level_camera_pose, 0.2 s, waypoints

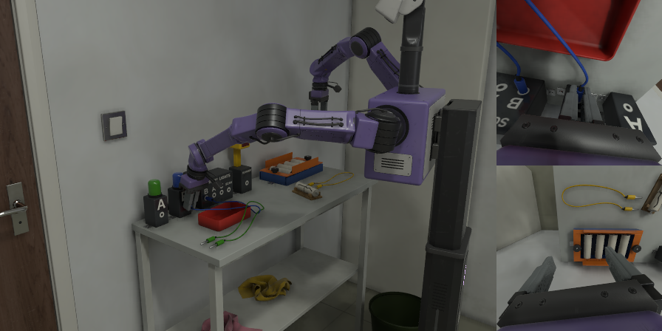R 310 376 2061, 0 100 0, -49 0 -87, 94. L -211 580 1525, -25 95 21, -65 0 -76, 12. Camera 1479, 0 28 96, 100 1 0
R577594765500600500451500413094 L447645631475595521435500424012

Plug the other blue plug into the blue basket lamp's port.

R578594765500600500451500413094 L447645631475595521435500424028
